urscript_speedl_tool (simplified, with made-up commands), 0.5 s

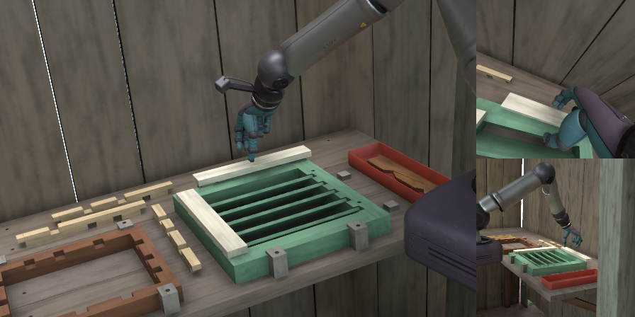R -38 576 1365, -17 98 -7, -24 2 97, 57, tips 14 11 124, 24 82 125, 6 83 125, -10 41 66, -21 39 59. Base. Camera 680, -4 40 92, 99 10 0

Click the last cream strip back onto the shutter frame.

speedl(in_tool([-0.021, 0.020, 0.015, 0.02, 0.01, -0.15]), a=5)
rq_move(103)
set_thumb([0.000, 0.000, 0.000])
set_index([0.000, 0.000, 0.000])
set_middle([0.000, 0.000, 0.000])
set_ring([0.000, 0.000, 0.000])
set_little([0.000, 0.000, 0.000])
set_base([0.000, 0.000, 0.000])
